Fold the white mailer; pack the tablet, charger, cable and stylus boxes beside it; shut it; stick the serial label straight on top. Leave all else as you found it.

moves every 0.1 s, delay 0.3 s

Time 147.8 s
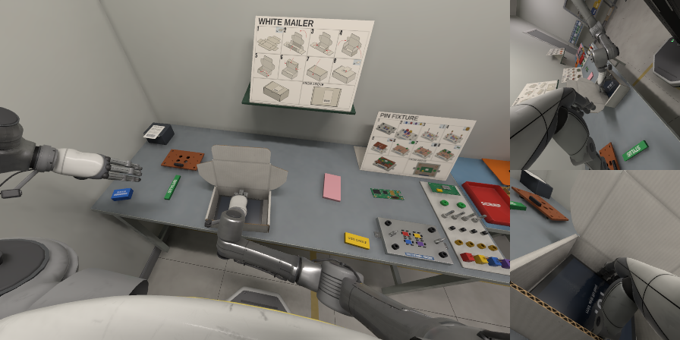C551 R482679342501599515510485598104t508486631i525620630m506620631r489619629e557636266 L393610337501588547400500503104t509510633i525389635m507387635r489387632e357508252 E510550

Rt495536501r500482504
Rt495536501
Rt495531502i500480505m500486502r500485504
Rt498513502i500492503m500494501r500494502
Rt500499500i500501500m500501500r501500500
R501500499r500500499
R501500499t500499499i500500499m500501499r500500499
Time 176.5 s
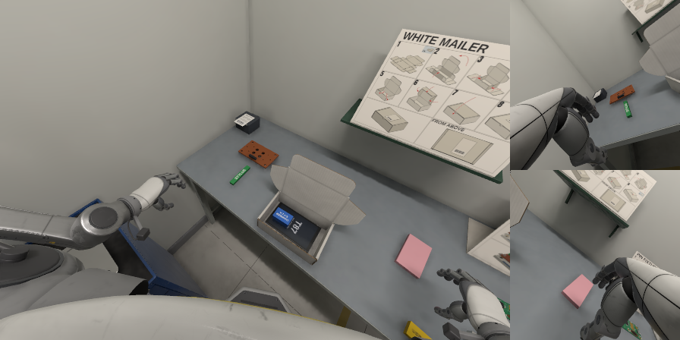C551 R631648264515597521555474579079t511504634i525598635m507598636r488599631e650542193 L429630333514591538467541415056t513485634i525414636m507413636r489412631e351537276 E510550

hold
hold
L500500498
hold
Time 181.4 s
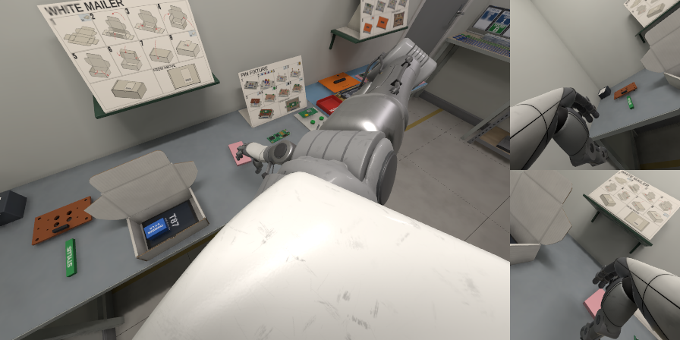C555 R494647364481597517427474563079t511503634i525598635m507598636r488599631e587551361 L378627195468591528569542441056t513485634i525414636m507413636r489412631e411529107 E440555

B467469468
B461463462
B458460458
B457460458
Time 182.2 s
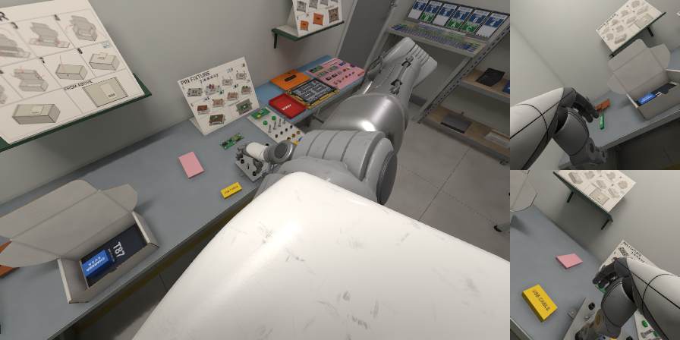C555 R494647363480597517427474563079t511503634i525598635m507598636r488599631e582551361 L378627194468591527569542441056t513485634i525414636m507413636r489412631e409529104 E440555

B491491491
hold
hold
hold
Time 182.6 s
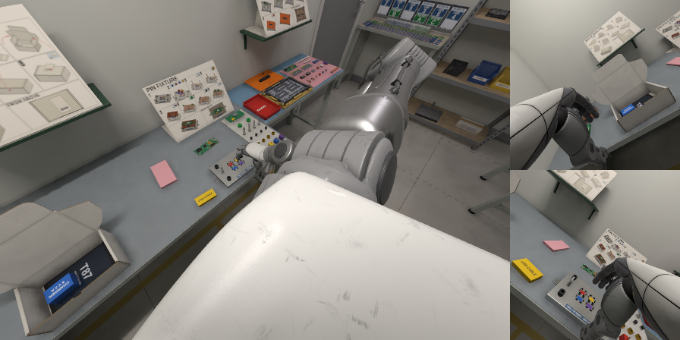C555 R493647363480597517427474563079t511503634i525598635m507598636r488599631e584551361 L377626194468591527569542441056t513485634i525414636m507413636r489412631e408529106 E440555

hold
hold
hold
hold
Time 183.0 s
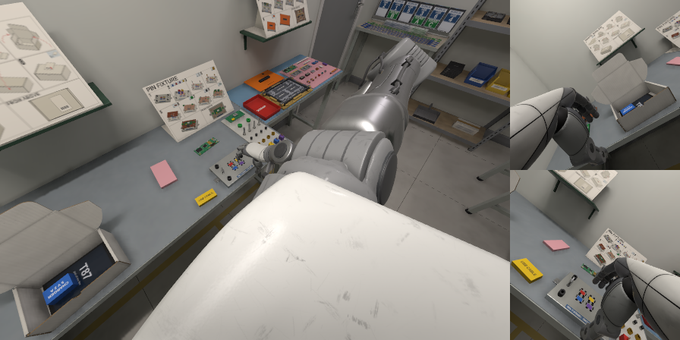C555 R494647364481597517427474563079t511503634i525598635m507598636r488599631e588551362 L378627195469591528569542441056t513485634i525414636m507413636r489412631e412529107 E440555

hold
hold
R494501496501488499500
R487502493502475498500
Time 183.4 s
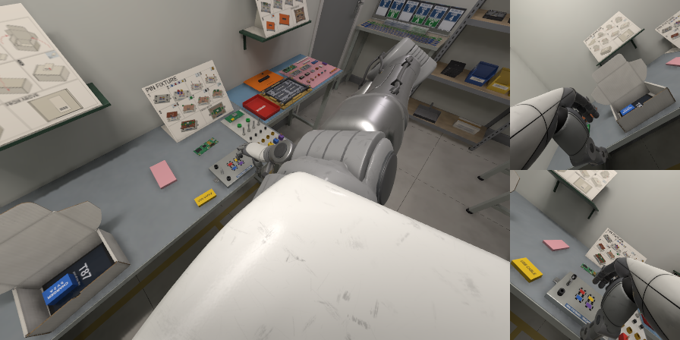C555 R494647364480597517427474563079t511503634i525598635m507598636r488599631e587551361 L378627195468591527569542441056t513485634i525414636m507413636r489412631e411529107 E440555

R484502493503471498500
R483502493502471497500
R484502492502470497500e494502504
R483501491502470498500
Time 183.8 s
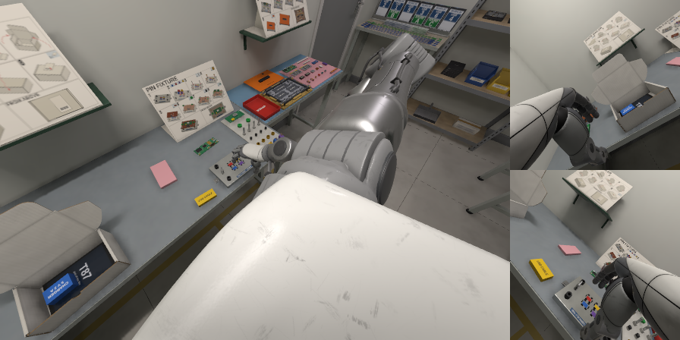C555 R490648362479597515413474543079t511503634i525598635m507598636r488599631e586550363 L378627195468591528569542441056t513485634i525414636m507413636r489412631e411529107 E440555

R483503492502471497500
R485503495502471496500
R487502495502471496500
R485501493502471497500
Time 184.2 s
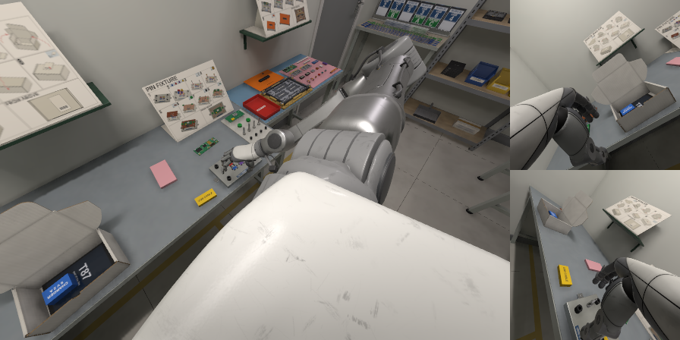C555 R481649357478597508403478494079t511503634i525598635m507598636r488599631e587557361 L378627195468591528569542441056t513485634i525414636m507413636r489412631e411529107 E440555

R482502493502471498500
R481502493502471498500
R482502492502470497500
R483502492502471497500
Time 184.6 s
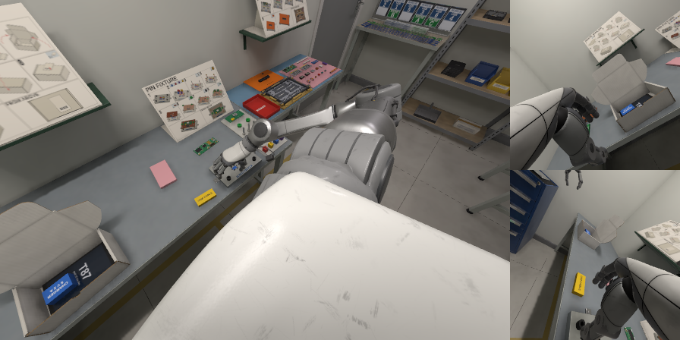C555 R475650355480598503411483457079t511503634i525598635m507598636r488599631e586574358 L378627195468591527569542441056t513485634i525414636m507413636r489412631e411529107 E440555

R483502492502471497500
R483502492503471497500
R483501493503471497500
R483501493503471496500
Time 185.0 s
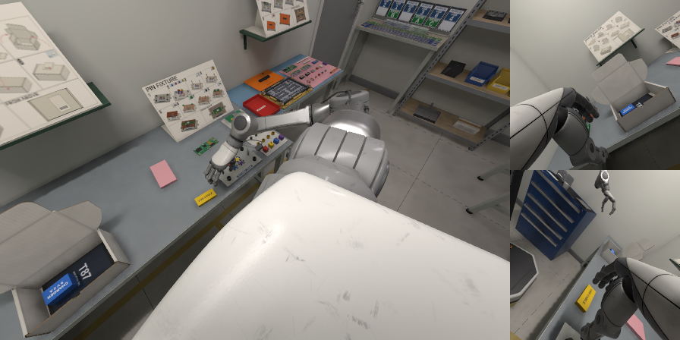C555 R467652352483599498438488422079t511503634i525598635m507598636r488599631e572582364 L378627195468591527569542441056t513485634i525414636m507413636r489412631e411529107 E440555

R483502492503471496500
R483502492503471497500
R483502492502471497500
R482502491503471496500
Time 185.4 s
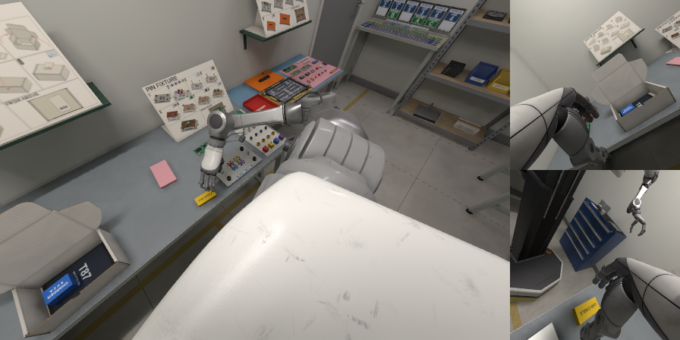C555 R460653349489599497478494403079t511503634i525598635m507598636r488599631e552587371 L378627195468591527569542441056t513485634i525414636m507413636r489412631e411529107 E440555

R482502491503471496500
R483502492503471497500e449505496
R483502492503471497500
R484502491503473497500
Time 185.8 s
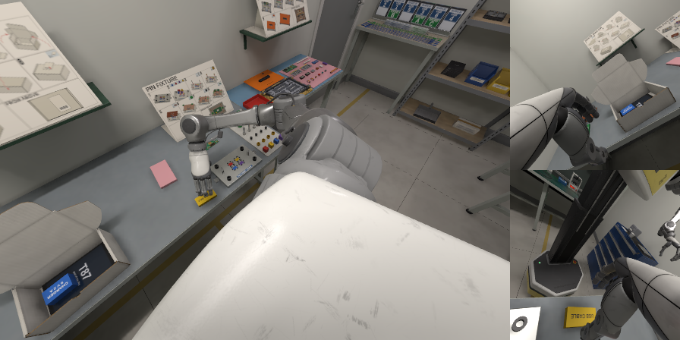C555 R453654345495600497522498403079t511503634i525598635m507598636r488599631e531590373 L378627195468591527569542441056t513485634i525414636m507413636r489412631e412529107 E440555

R491501494503484498500
hold
R501499500500499500500
hold
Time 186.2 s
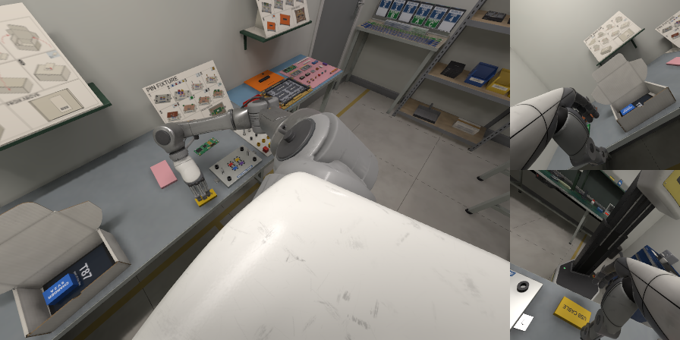C555 R446656342500600499559499419079t511503634i525598635m507598636r488599631e510591372 L379627195468591528569542441056t513485634i525414636m507413636r489412631e412529107 E440555

R501500500
hold
R501503499t500501500i500498500m500498500r500497500
R503520500t501504500i500495500m500495500r500494500
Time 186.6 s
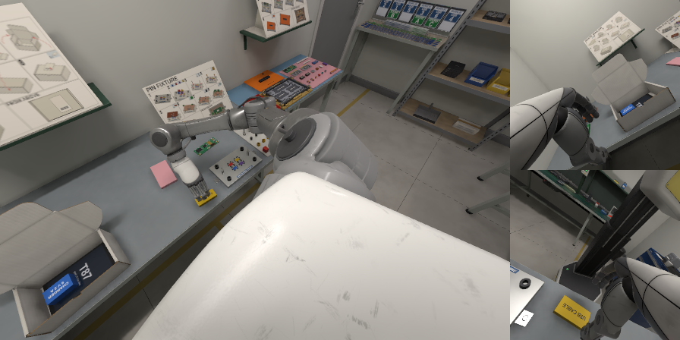C555 R445656342500600500561500421079t511503634i525598635m507598636r488599631e507591371 L378627194468591528569542441056t513485634i525414636m507413636r489412631e411529107 E440555

R505538502
R505546502t501504500i500495500m500495500r500495500
R504545501t501504500i500495500m500495500r500495500
R502532501t501504500i500495500m500495500r500495500
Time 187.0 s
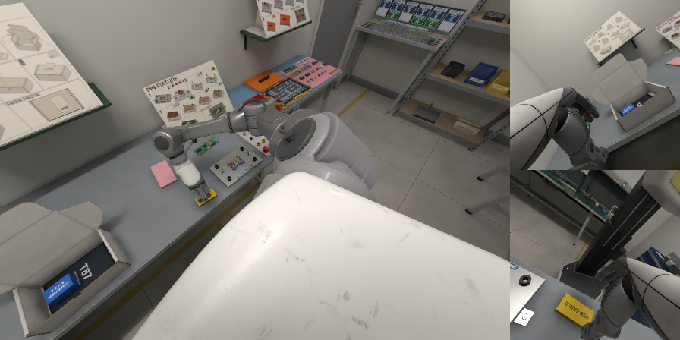C555 R446662342501600500561499421073t511506634i525595635m507595636r488594631e507593371 L379627195468591528569542441056t513485634i525414636m507413636r489412631e412529107 E440555

R501516500t501504500i500495500m500495500r500495500
R502505499t501505500i500495500m500495500r500495500
R502501500t501505500i500495500m500495500r500495500
Rt501505500i500495500m500495500r500495500
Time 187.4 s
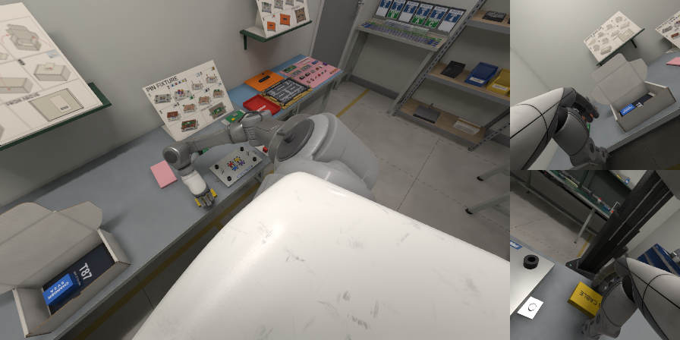C555 R447679343501600499561499420062t512511634i525589635m507589636r488588631e506600366 L379627195468591528569542441056t513485634i525414636m507413636r489412631e412529107 E440555

Rt501504500i500495500m500495500r500495500
Rt501504500i500495500m500495500r500495500
Rt501504500i500495500m500495500r500495500
Rt501505500i500494500m500495500r500496500
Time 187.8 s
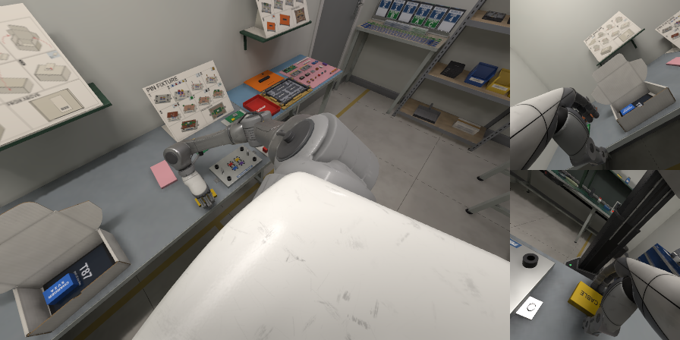C555 R447679343500600499561499420053t513516634i525583636m507586635r488582631e505600366 L378627195468591528569542441056t513485634i525414636m507413636r489412631e411529107 E440555

Rm500495500r500496500
Rt501504500i500493499m500495500r500496500
Rt500499500m500495500r500501500
Ri500493499m500495500
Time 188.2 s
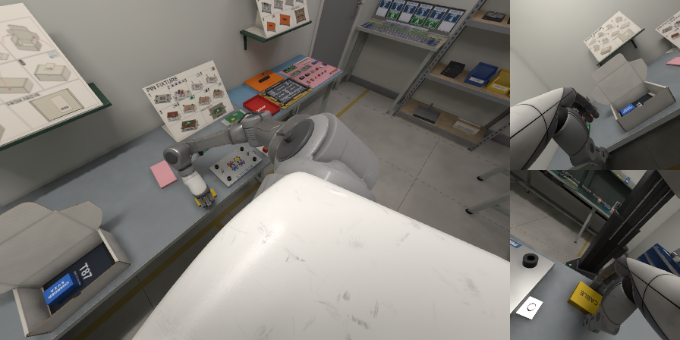C555 R447679343501600499561499420045t513520634i525582636m507580635r488576631e505600366 L378627195468591528569542441056t513485634i525414636m507413636r489412631e411529107 E440555

Rt500501500i500501500m500499500r501500500
Rt501511498i499496499m500497499r500499500
Rt502521496i499491498m500495498r500498500
Rt502527494i499486497m500492498r500496499
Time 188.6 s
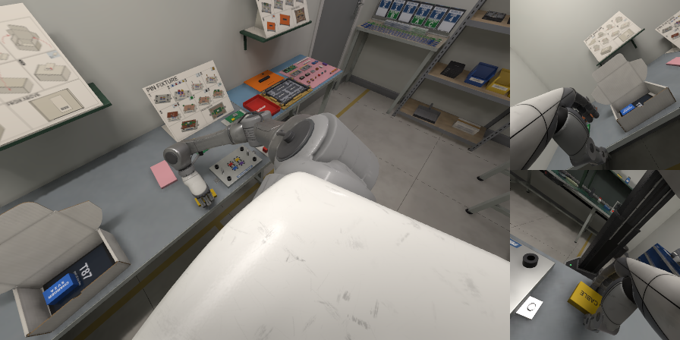C555 R447679343500600499561499420041t513519634i525576635m507576636r488576631e505600366 L378627195468591528569542441056t513485634i525414636m507413636r489412631e411529107 E440555

R501500500t502525494
R502495500t502525494i499485497m500491498
R502488500t502525494r500496499
R501475500t502525493
R501463500t502525493
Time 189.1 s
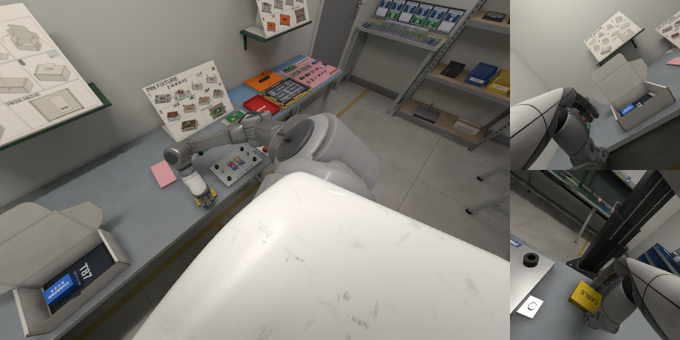C555 R447679343500600500561500420036t514523634i525576635m507576635r489575631e506600366 L378627195468591528569542441056t513485634i525414636m507413636r489412631e412529107 E440555

R501454500t502525493i498486496
R501454500t502525493
R501472500t502525494
R500490500t502525493e499500500
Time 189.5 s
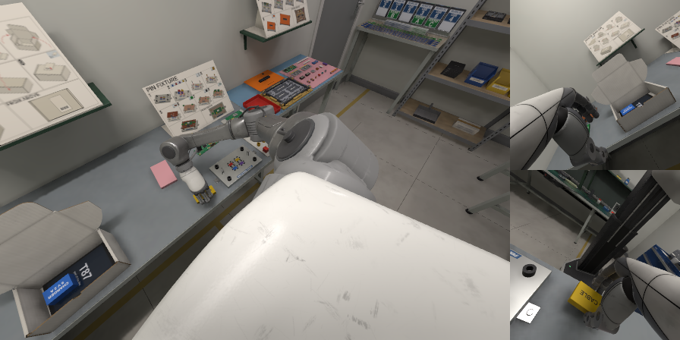C555 R447667343500600500561500421036t514523634i525575635m507575635r489575631e508594370 L379627195468591528569542441056t513485634i525414636m507413636r489412631e412529107 E440555

Rt502525493
Rt502525493
Rt502525493
Rt501525493
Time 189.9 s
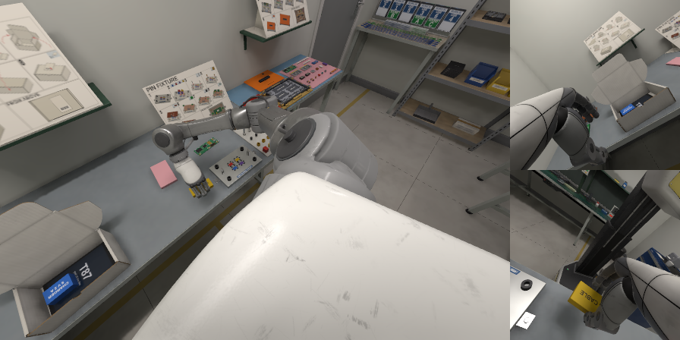C555 R447657343500600500561500421036t514523634i525575635m507575635r489575631e509591372 L378627195468591528569542441056t513485634i525414636m507413636r489412631e411529107 E440555

R501496502500502500500t501525493
R498480515500513500500t501525493
R495463528500524500500t501525493
R494456533500529500500t501525493
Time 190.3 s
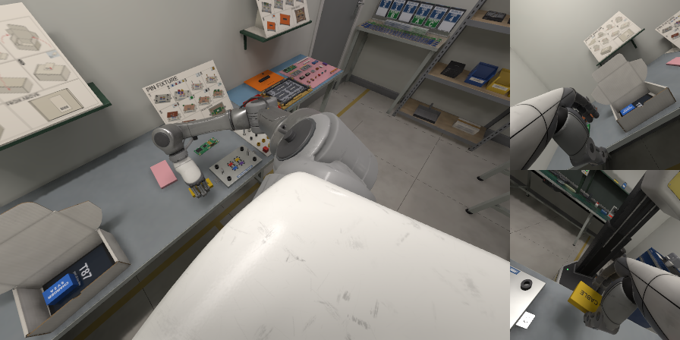C555 R447656343500600500560500420036t514523634i525575635m507575635r489575631e509591372 L379627195468591528569542441056t513485634i525414636m507413636r489412631e412529107 E440555

R493455534500530501500t501525493m499492497
R493454534500531501500t501525493
R493455534500530500500t501525493
R493455534500530500500t501525494
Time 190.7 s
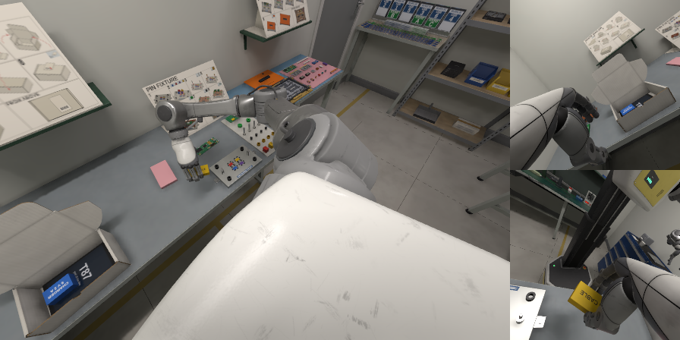C555 R444641354501600500528500404036t514523634i525575635m507575635r489575631e515585375 L379627194468591528569542441056t513485634i525414636m507413636r489412631e412529107 E440555

R492454533500530501500t501525494
R493454533500530501500t501525494
R493455533500530500500t501526494
R493455533501529500500t501526493
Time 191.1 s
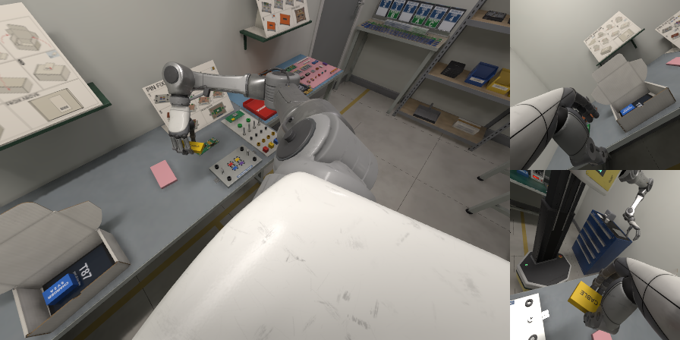C555 R440621369500600500482500402036t514523634i524575635m506575635r489575631e522575380 L378627195468591528569542441056t513485634i525414636m507413636r489412631e412529107 E440555

R493458531501527500500t501526493
R496473518500517501500t501526493
R500491505t501526493
Rt500526493
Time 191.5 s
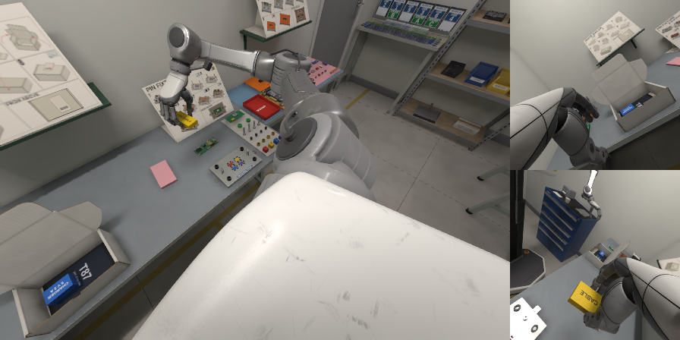C555 R437601384501600500441500419036t514523634i524575635m506575635r489575631e527565382 L378627194468591528569542441056t513485634i525414636m507413636r489412631e411529107 E440555

Rt500526493m500493498
Rt500526493
R499501498t500526493
R493506494500500501500t500526493
R485513488499500502500t500526493
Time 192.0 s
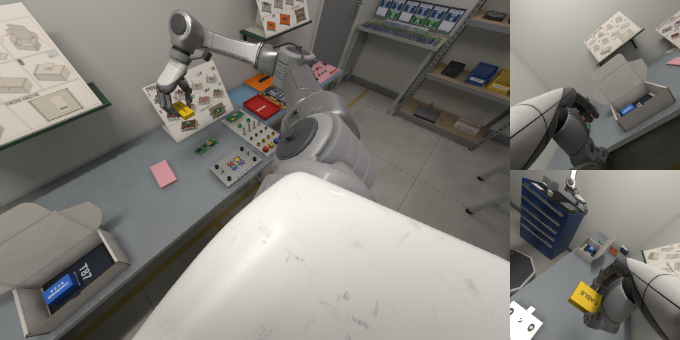C555 R436597387500600500433500425036t514523634i524575635m506575635r489575631e529561383 L378627194468591528569542441056t513485634i525414636m507413636r489412631e411529107 E440555

R478520481498500502500t500526493e484513498
R470526474497500503500t500526493e481514497
R464530466496500504500t500526493e477515496
R460533457495501505500t500526493e475516495
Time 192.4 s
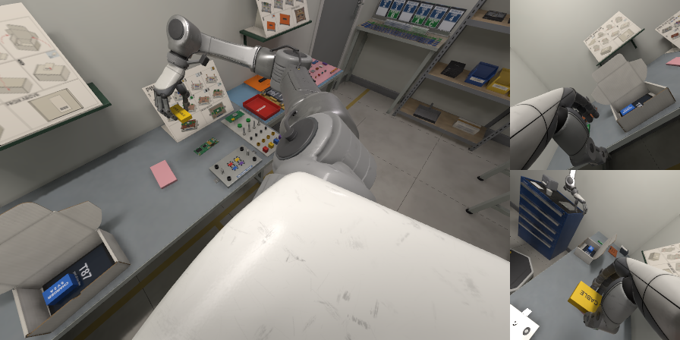C555 R432600385499600499433498425036t514523634i524575635m506575635r489575631e526564382 L378627194468591527569542441056t513485634i525414636m507413636r489412631e411529107 E440555

R459534450495503506500t500526493e476516494
R462531445495504507500t500526493e478516493
R466527443495506507500t499526493e481512494
R471523441495507508500t499526493e483507495
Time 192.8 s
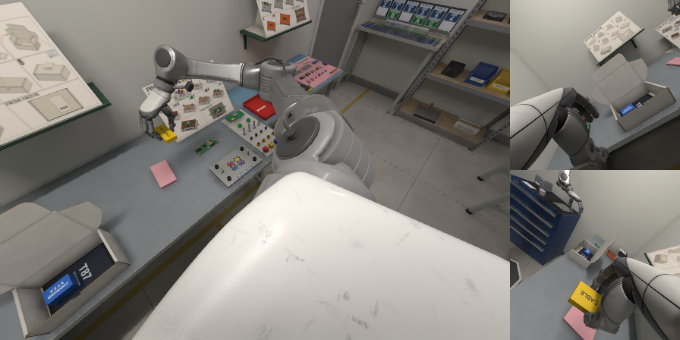C555 R417613370494600493433491426036t514523634i524575635m506575635r489575631e517569381 L378627194468591527569542441056t513485634i525414636m507413636r489412631e412529107 E440555

R477518443495508508500t499526493e485501497
R482514446495509507500t499526493e485494499
R487511451495510507500t499526493e484489500
R491507455496510507500t499526493e481483500
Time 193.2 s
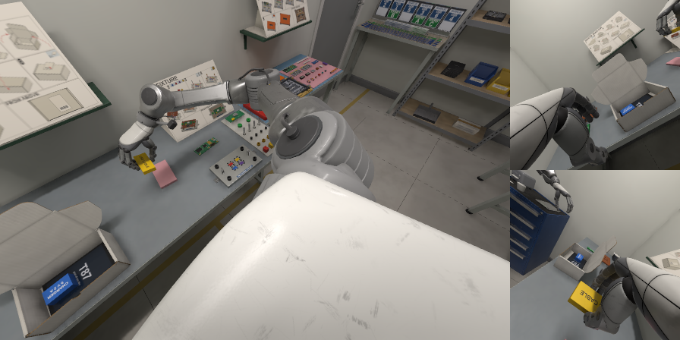C555 R400626346485598486429480433036t514523634i524575635m506575635r489575631e508574379 L379627194468591528569542441056t513485634i525414636m507413636r489412631e412529107 E440555

R495504460496510507500t499526493e479478500
R498501464496509506500t499526493e478478499
R500500468497509506500t499526493e482488497
R502500471498509506500t499526493e490507495
